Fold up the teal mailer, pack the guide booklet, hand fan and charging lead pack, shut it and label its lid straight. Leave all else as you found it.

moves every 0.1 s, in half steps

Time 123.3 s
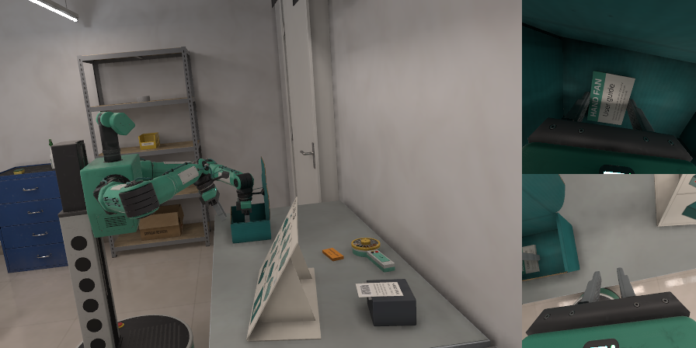C512 R452623644537593500504498400030e399574557 L470659721500600500506500400074e419602798

hold
hold
L497490500
L496470502
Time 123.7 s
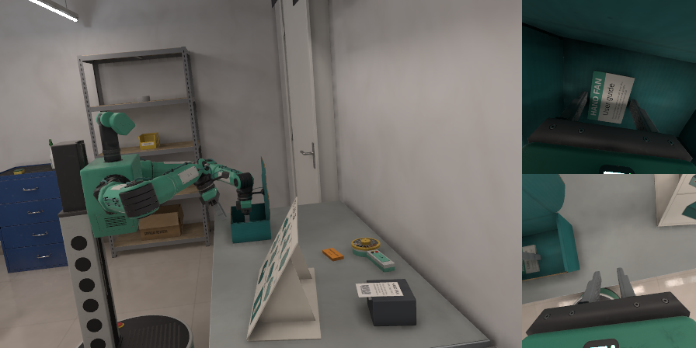C512 R452623644537593500504498400030e399574557 L470658721500600500506500400080e419601798

L496442502
L496412502
L495394506500502500500e502442504
L494390521500506500500
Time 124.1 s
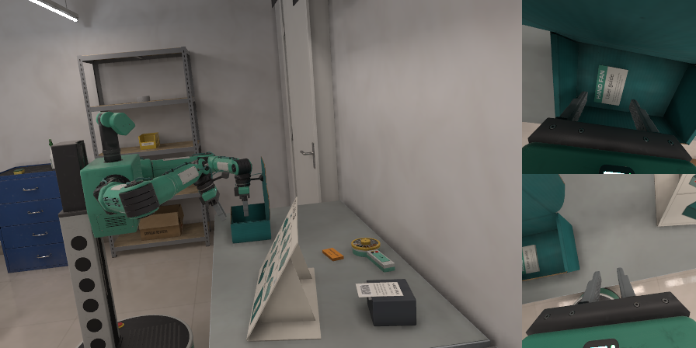C512 R452623644537593500504498400030e399574557 L470639722500600500505500400080e419593799

L498400543500512500500
L502422571500518500500
L505440594500522500500
L508450603500526500500
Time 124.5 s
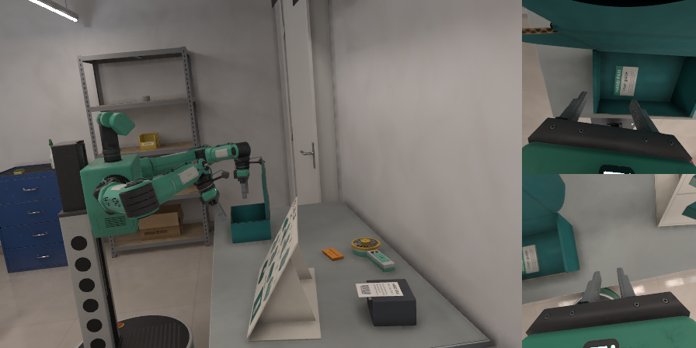C512 R452623644537593500504498400030e399574557 L471624737500600500491500400080e415585808

L506452602500528500500e467476558
L506452602500526500500
L505450604500526500500
L505452604502526501500
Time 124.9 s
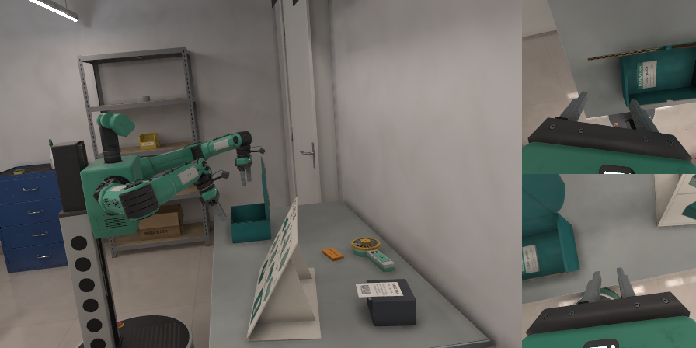C512 R452623644537593500504498400030e399575557 L472614759500600500471500404080e407581820

L505454604502526501497e465468544
L506454602500526500500e462454541
L506450602500528500500e460452537
L505452604501528498500e467468530
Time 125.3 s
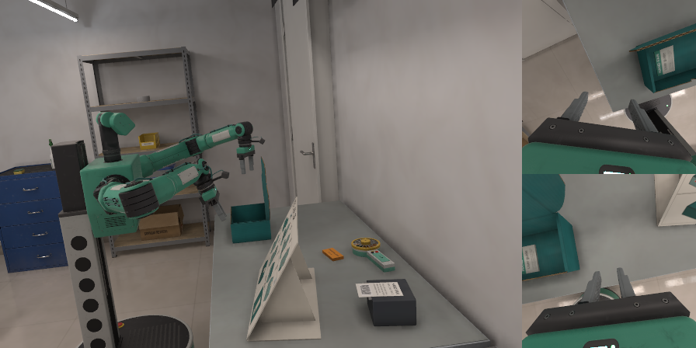C512 R452623644537593500504498400030e399574557 L473604781500600500453500412077e399572829

L508450603501526498500e471478526
L506452602500526500500e476476519
L506452602500526500500e474466515
L506452602501526498500e480468510
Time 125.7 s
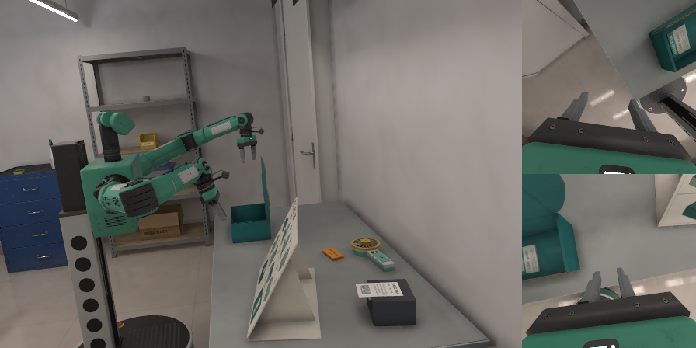C512 R452623644537593500504498400030e399574557 L475594803500600500437500422077e393566834

L505452604501526498500e488480506
L504452601500526500500e493482500
L506452602500526500500e496482495
L506452602503528500500e505478486
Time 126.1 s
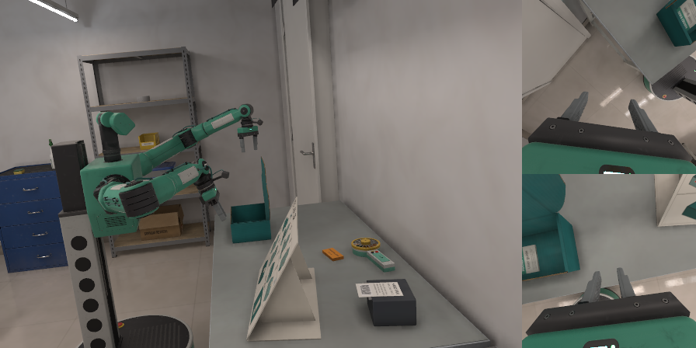C512 R452623644537593500504498400030e399574557 L476584824500600499423499436077e390562835

L506456592503526500500e510476480
L503464572501520498500
L501474548501512498500
L500488523
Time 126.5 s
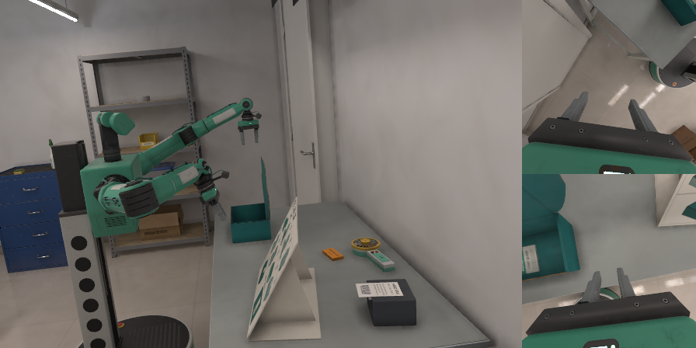C512 R452623644537593500504498400030e399574557 L477578838500600499416500446077e391558833

hold
hold
hold
hold
L497498500
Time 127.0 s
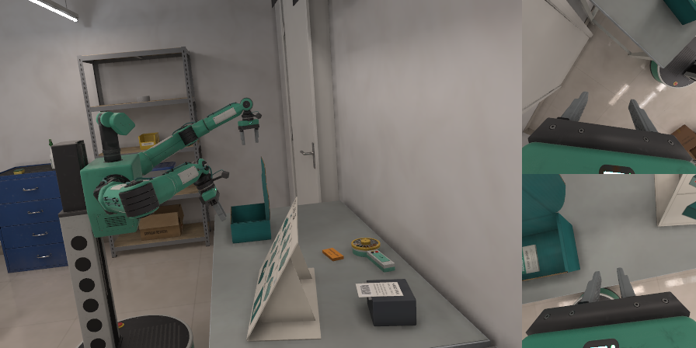C512 R452623644537593500504498400030e399574557 L477578838500600500416500446077e391558832

L497498500500502500500 B501498499
B503493498
B505486496
B507479493
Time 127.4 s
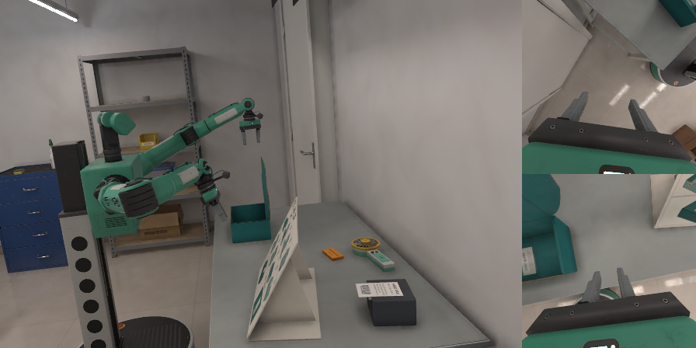C512 R453623640537593499503498400030e400574554 L480578834500600500415500448077e394558829

B509473491
B511467489
B513461488
B515456486
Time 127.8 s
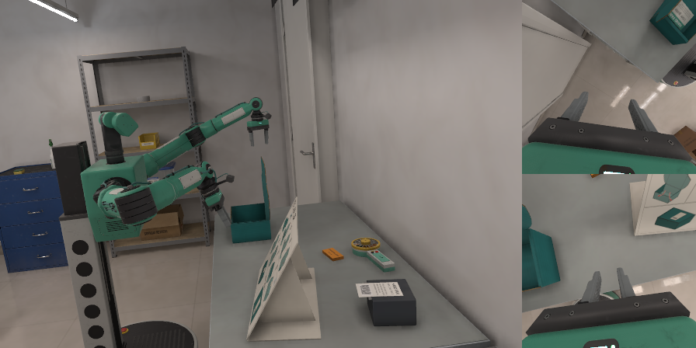C512 R459623622537593498500498400030e402574539 L492578815500600500413500451077e405558814

B517451484
B518447482
B519443481
B520438480
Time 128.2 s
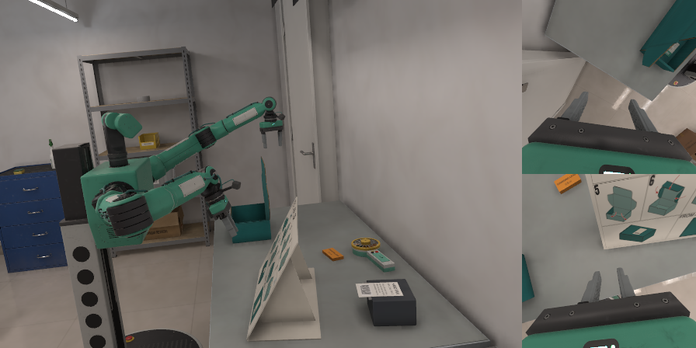C512 R466623593537593496494498400030e405574515 L510578784500600500411500455077e421558789

B521435479
B522433478
B523431478
B523430477
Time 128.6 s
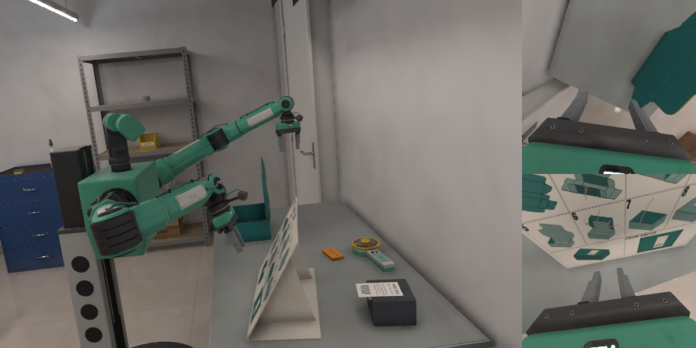C512 R473623557537593494488498401030e407574483 L529578744500600500408500461077e441558756

B523429477
B523429476
B524429477
B523430477
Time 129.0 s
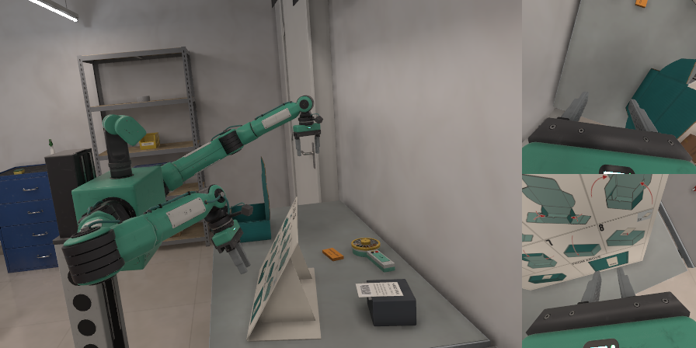C512 R477623518536593491481498402030e406574450 L546577702500600500405500468077e459558720

B522432478
B521434478
B521437479
B520441481
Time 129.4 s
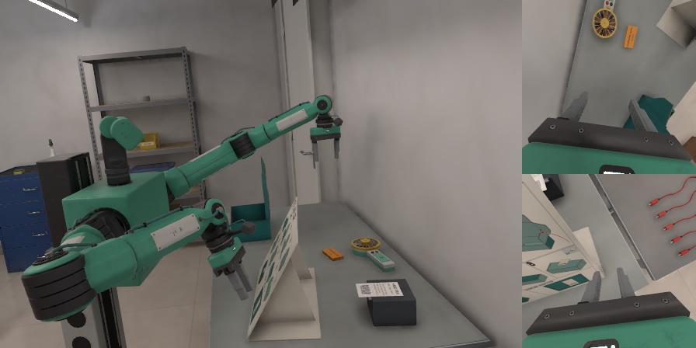C512 R479623483536593489475498403030e404574419 L559577662500600500404500474077e474558685

B519444482
B517448483
B516454485
B514459487
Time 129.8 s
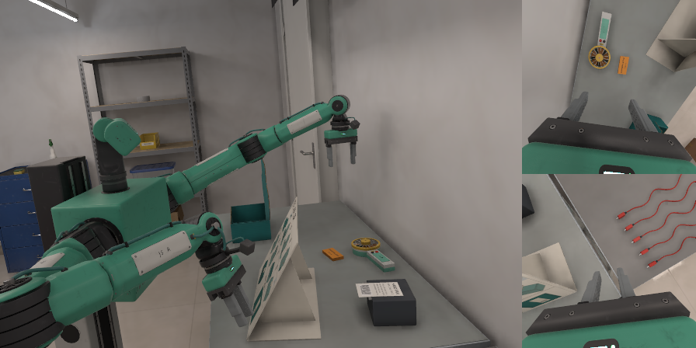C512 R479623456535593487470498404030e400574394 L568577630500600500402500478077e484558656

B512464488
B510470490
B508477492
B506483495
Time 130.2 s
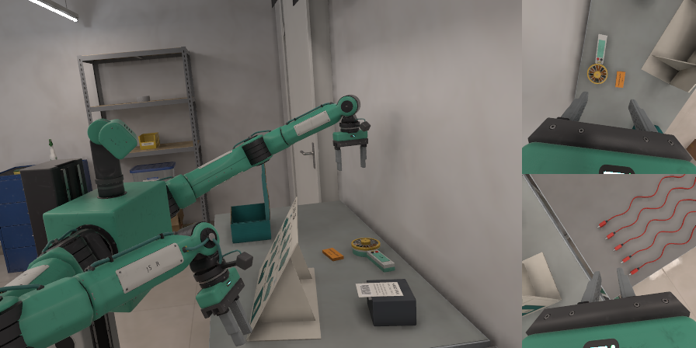C512 R478623441535593486468498405030e398574380 L572577613500600500402500481077e489558639

B504489497
hold
hold
hold
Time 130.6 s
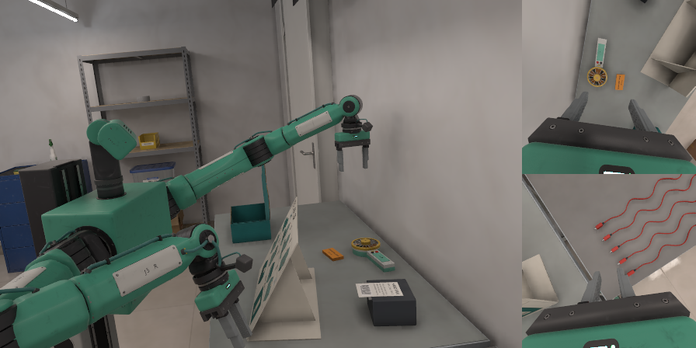C512 R478623439535593486468498405030e398574377 L572578611500600500402500481077e490558636

hold
hold
hold
hold
hold
